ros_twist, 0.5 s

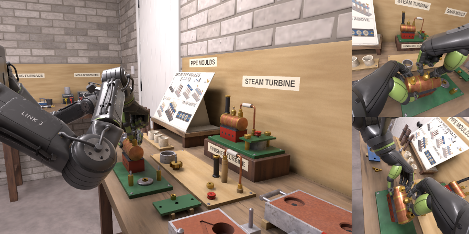R 458 14 977, 1 0 -100, 70 72 1, 3, tips 9 35 124, 19 60 126, 7 45 70, -9 41 62, -22 40 56. L 458 56 939, 1 -69 -72, -100 -1 0, 44, tips 15 -16 124, 21 -74 125, 5 -76 126, -13 -69 122, -27 -71 109. Camera 252 -819 1196, 40 90 -18, 91 -41 -1

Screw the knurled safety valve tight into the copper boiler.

right_twist: {linear: {x: 0.000, y: 0.000, z: 0.000}, angular: {x: 0.00, y: 0.00, z: 0.00}}
right_gripper: {position: 0.012}
right_thumb: {thumb_x: -0.006, thumb_y: -0.030, thumb_z: 0.005}
right_index: {index_x: -0.003, index_y: 0.030, index_z: 0.006}
right_middle: {middle_x: 0.000, middle_y: 0.000, middle_z: 0.000}
right_ring: {ring_x: 0.000, ring_y: 0.000, ring_z: 0.000}
right_little: {little_x: 0.000, little_y: 0.000, little_z: 0.000}
left_twist: {linear: {x: 0.000, y: 0.000, z: 0.000}, angular: {x: 0.00, y: 0.00, z: 0.00}}
left_gripper: {position: 0.029}
left_thumb: {thumb_x: 0.004, thumb_y: 0.001, thumb_z: 0.000}
left_index: {index_x: 0.000, index_y: 0.000, index_z: 0.000}
left_middle: {middle_x: 0.000, middle_y: 0.000, middle_z: 0.000}
left_ring: {ring_x: 0.000, ring_y: 0.000, ring_z: 0.000}
left_little: {little_x: 0.000, little_y: 0.000, little_z: 0.000}
